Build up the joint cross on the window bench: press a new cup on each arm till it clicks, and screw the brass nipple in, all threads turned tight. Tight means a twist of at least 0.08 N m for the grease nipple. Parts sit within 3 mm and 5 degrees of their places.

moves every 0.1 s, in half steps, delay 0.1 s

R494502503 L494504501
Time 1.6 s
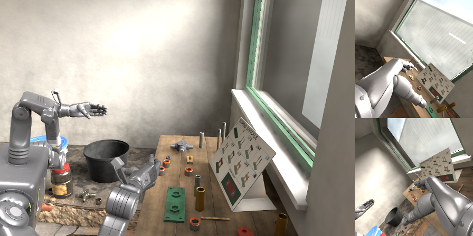C519 R470614461457519589587483546096t515488623i521606624m504606625r487607622l472604602e439670365 L407608576589519457455510411096t515512623i521394624m504394625r487393622l472396602e339680587

hold
Li501500500r500511501l500502501
Li502500500m501500500r500542494l502524507
Lm502500500r502564467l506554496
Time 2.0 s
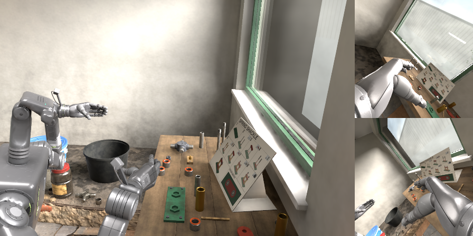C519 R470614462457519589587483546096t515488623i521606624m504606625r487607622l472604602e439670365 L407609576589519457455510411096t515512623i522394624m504394625r487399622l472397603e339681586

Li502500500r503553448l507562468
Lr502526452l504540454
Ll502514464
Lr500500492
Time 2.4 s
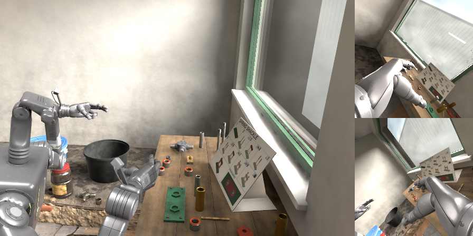C519 R470614462457519589587483546096t515488623i521606624m504606625r487607622l472604602e439670365 L407609576589519457455510411096t515512623i524395624m506394625r490460571l478462570e339681586

Lr500499497l501500497
Ll501500498
Ri501500500r500489501l500498501 Ll501500498
Ri502500500m501500500r500458494l502476507
Rm502500500r502436467l506446496 Ll500500498
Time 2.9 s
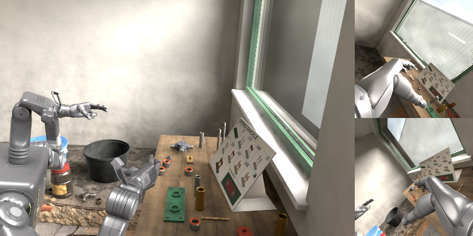C519 R470614462457519589587483546096t515488623i522605624m504606625r487601622l472603603e439670365 L407609576589519457455510411096t515512623i524395624m506394625r490460566l479462562e339681586

Ri502500500m502500500r503447447l507438468
Rr502475452l504460454
Rl502486464 Ll500499499
Rr500500493
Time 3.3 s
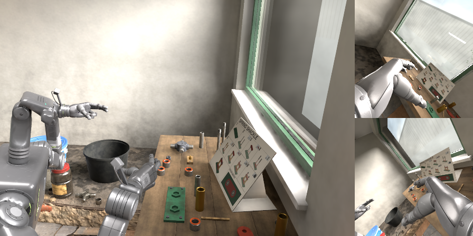C519 R470614462457519589587483546096t515488623i524605624m506606625r490540571l478538570e439670365 L407609576589519457455510411096t515512623i524395624m506394625r490460566l479462561e339681586

Rr500500498l501500497
R496496500l501500498 L494496503
R494486501r500500499l501500498e503494512 L492488503e496480504
R494474501500500498500e499480512 L490476503500500498500e496470502
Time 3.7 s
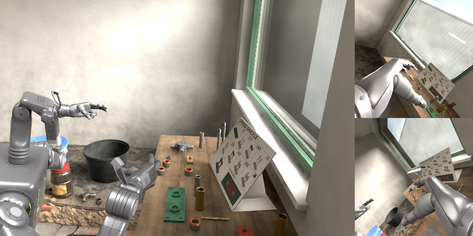C519 R470614461457519588587484546096t515488623i524605624m506606625r490540567l479538563e439670365 L407608576589519457455510411096t515512623i524395624m506394625r490459566l478461560e339680587

R492462501l500500498e493466513 L490466501e492460499
R492456501e493460513 L492458501e490448499
R494446501e495452514 L494448503e488438503
R496442502l500501499e498448516 L494444505e489432507
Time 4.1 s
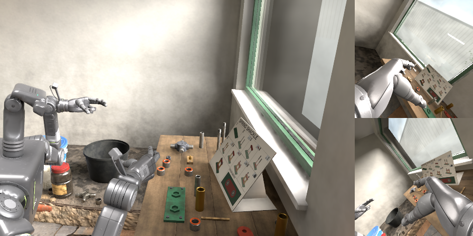C519 R469605461457519588587483546096t515488623i524605624m506606625r490540566l479538561e437662365 L406600576589518457455511411096t515512623i524395624m506394625r490459566l478461560e338674586

R496444502e498450516 L494446503e488434505
R496448502e496452516 L494450503e488438503
R496452502e495454514 L494452503e490442501
R498454502e495456514 L494456503e490444501
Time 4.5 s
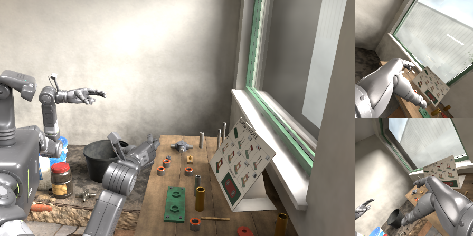C519 R469594461457519588587483546096t515488623i524605624m506606625r490540566l478539560e436651366 L406589576589518457455510411096t515512623i524395624m506394625r490459566l478461560e337663586

R498454502e497456514 L496456504e490442503
R496456502e497458514 L496458504e490444503
R496460502e497462514 L494460505e492448501
R496458502e498460516 L494458503e494446503
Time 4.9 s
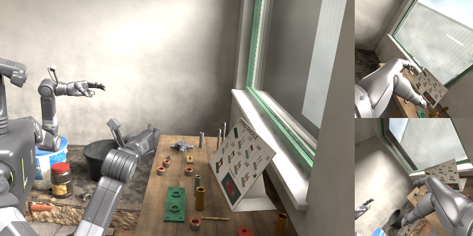C519 R469585461457519588587483546096t515488623i524605624m506606625r490540566l478539560e434641366 L406580576589518457455510411096t515512623i524395624m506394625r490459566l478461560e336654585

R496456502e499456516 L494456503e494442505
R496458502e499458514 L494458503e494444503
R498456502e501456516 L496456504e494442505
R498456502e501456516 L496456504e496442504
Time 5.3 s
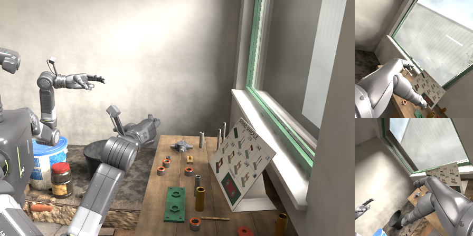C519 R469577461457519588587483546096t515488623i524605624m506606625r490540566l478539560e432632366 L406571576589518457455510411096t515512623i524395624m506394625r490459566l478461560e335645584

R498454502e503456516 L496456504e497442506
R496458502e503460516 L494460503e496446504
R496460502e504462518 L494462503e498446504
R496460502e503462516 L494460503e498446504
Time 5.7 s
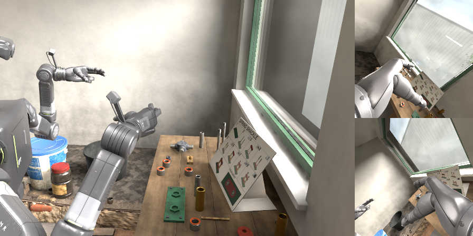C519 R469568461457519588587483546096t515488623i524605624m506606625r490540566l478539560e431622366 L407563576589518457455510411096t515512623i524395624m506394625r490459566l478461560e335636584

R496458502e505458516 L494458505e501444506
R496460502e505460516 L494462505e500448504
R496468500e503466514 L494470505e502456500
R496480500e503478514 L494482503e502468500
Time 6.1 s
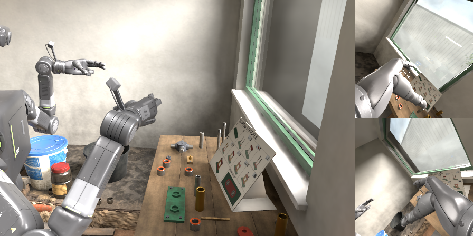C519 R470560462457519588587483546096t515488623i524605624m506606625r490540566l478539560e430614366 L407555576589518458455510411096t515512623i524395624m506394625r490459566l478461560e335628583

R496490500 Le502478502
hold
hold
hold
R494498503500500502500
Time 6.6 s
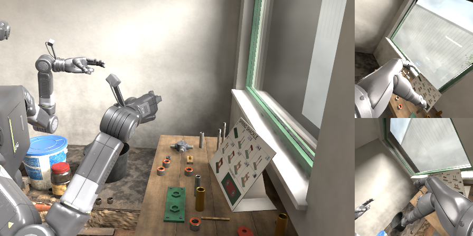C519 R470559461457519588587483546096t515488623i524605624m506606625r490540566l478539560e429610365 L407553576589518458455510411096t515512623i524395624m506394625r490459566l478461560e335626582

R494496503503500506500
R492490505507498509500
R490484505514494517500e510508521
R488478505518492524500e508508519
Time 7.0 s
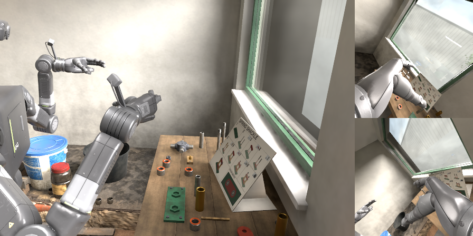C519 R469557462455514588587486546096t515488623i524605624m506606625r490540566l478539560e429611366 L407553576589518458455510411096t515512623i524395624m506394625r490459566l478461560e335626582

R490472503525490534500e508510519
R492466503530488541500e508512521
R496462500535486551500e506516524
R501456494538482559500e506516526
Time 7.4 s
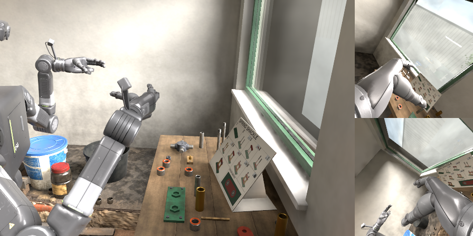C519 R468550462449486585586498552096t515488623i524605624m506606625r490540566l478539560e429612366 L407553576589518458455510411096t515512623i524395624m506394625r490459566l478461560e335626582

R509456487543480568500e504518524
R522456482545478576500e504520526
R536462477548476584500e505522528
R552472471551472590500e505522530
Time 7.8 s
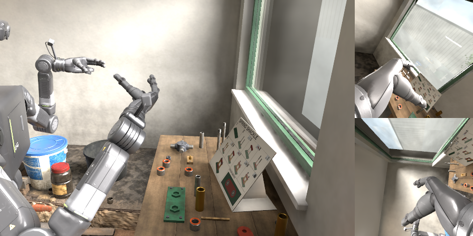C519 R472540458456439566572520566096t515488623i524605624m506606625r490540566l478539560e428614367 L407553576589518458455510411096t515512623i524395624m506394625r490459566l478461560e335626582

R567486468553470597500e505524530
R583502464556468603500e505524532
R595524465557464611500e503526532
R602550470559464615500e503524530
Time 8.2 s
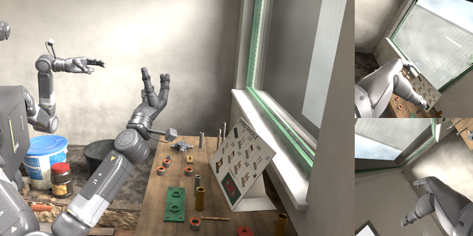C519 R489537450502405531537529588096t515488623i524605624m506606625r490540566l478539560e427617368 L407553576589518458455510411096t515512623i524395624m506394625r490459566l478461560e335626582

R602578478559464619500
R599606487561464621500
R588630498562464623500
R573654511562464627500
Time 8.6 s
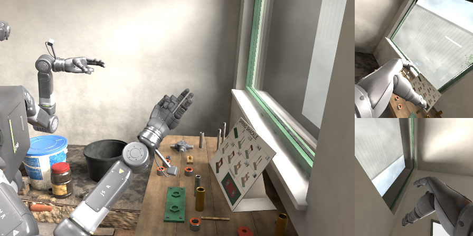C519 R513554444570429504497503600096t515488623i524605624m506606625r490540566l478539560e425623371 L407553576589518458455510411096t515512623i524395624m506394625r490459566l478461560e335626582

R551670525562466627500e502510518
R525674534560470625500e502510518
R505674534560474627500
R492656521560482627500
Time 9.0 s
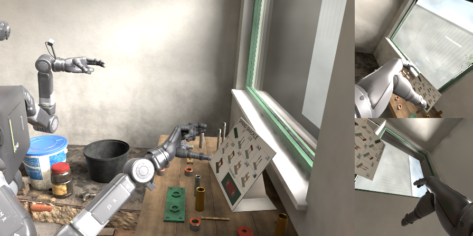C519 R524591449599506510494454589096t515488623i524605624m506606625r490540566l478539560e422628373 L407553576589518458455510411096t515512623i524395624m506394625r490459566l478461560e335626582

R482634506562490627500e515478493
R474608496561496621500e519470486
R467586491557502613500e519468488
R457570494554504609500e520474494
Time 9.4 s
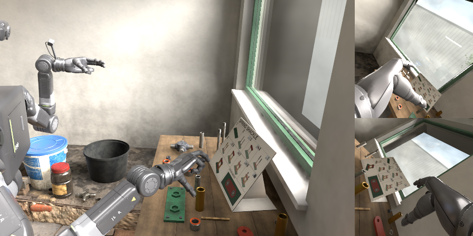C519 R520619450563570533540434564096t515488623i524605624m506606625r490540566l478539560e421627371 L407553576589518458455510411096t515512623i524395624m506394625r490459566l478461560e335626582

R453552494550508602500e518478500
R455536492543510592500e518482504
R461518490538510581500e519484508
R470506483533512571500e519484508
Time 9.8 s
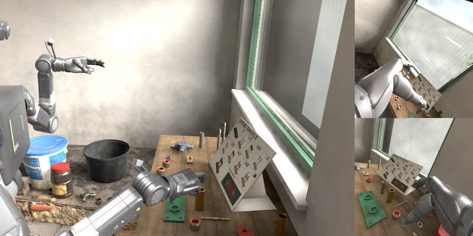C519 R511630449512581557581459542096t515488623i524605624m506606625r490540566l478539560e421624367 L407553576589518458455510411096t515512623i524395624m506394625r490459566l478461560e335626582

R480496478528512560500e521486512
R486490477523512550500e521486512
R490488479518512541500
R492488483513510531500
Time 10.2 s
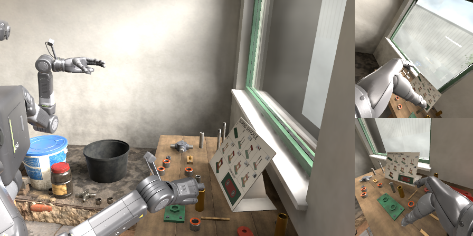C519 R506629446487569571595488530096t515488623i524605624m506606625r490540566l478539560e421621364 L407553576589518458455510411096t515512623i524395624m506394625r490459566l478461560e335626582

R493490487510506523500
R493494493507504515500
R496496496
hold
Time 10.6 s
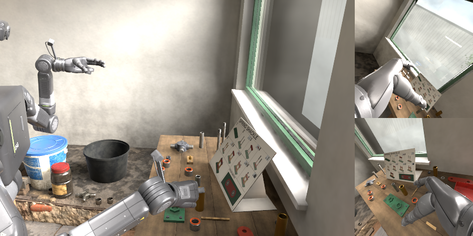C519 R506627444480561577597500525096t515488623i524605624m506606625r490540566l478539560e422619363 L407553576589518458455510411096t515512623i524395624m506394625r490459566l478461560e335626582

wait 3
R494500501
R492500503
hold
hold
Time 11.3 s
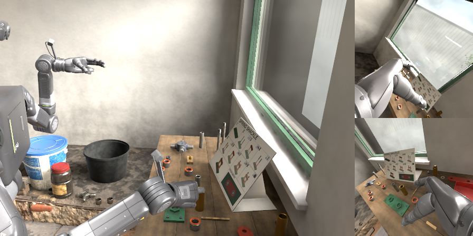C519 R505626443480561576597500525096t515488623i524605624m506606625r490540566l478539560e421619362 L407553576589518458455510411096t515512623i524395624m506394625r490459566l478461560e335626582

hold
B501501500
B505509498
B513522496
B522534494
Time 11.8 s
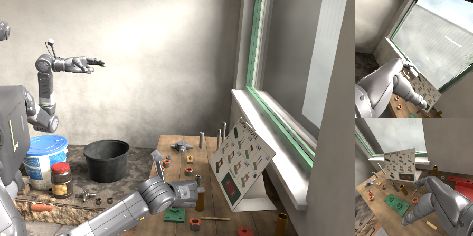C519 R505626444480561577597500525096t515488623i524605624m506606625r490540566l478539560e422619364 L407552576589518457455511411096t515512623i524395624m506394625r490459566l478461560e336626583

L501510530496500502500 B526541493
L511512529 B527542492
R507506507 B524538492
B518528494
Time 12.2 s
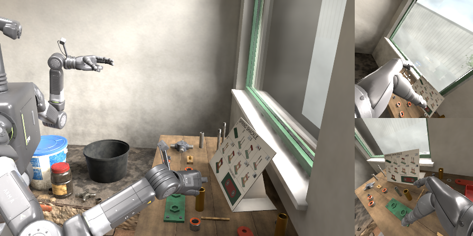C519 R511626461482562577597500523096t515488623i524605624m506606625r490540566l478539560e428619383 L415554596587518455453509412096t515512623i524395624m506394625r490459566l478461560e344626601

B508513497
hold
hold
hold
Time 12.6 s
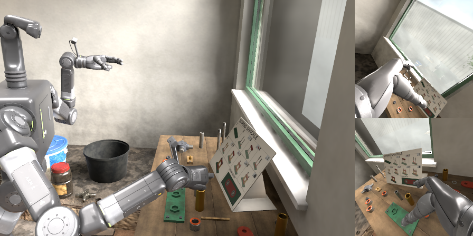C519 R515627467482561577597500522096t515488623i524605624m506606625r490540566l478539560e429619389 L422553602587519455452509413096t515512623i524395624m506394625r490459566l478461560e349625611

hold
hold
hold
hold
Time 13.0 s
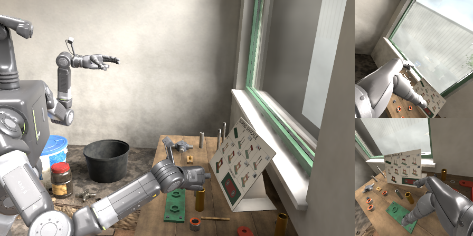C519 R513626466483561577598500522096t515488623i524605624m506606625r490540566l478539560e429619390 L420553602587519454452510413096t515512623i524395624m506394625r490459566l478461560e348626610

hold
hold
hold
R504522498t500502500i500496501m500498500 L516528501500504502500t500498500i500504501m500502500
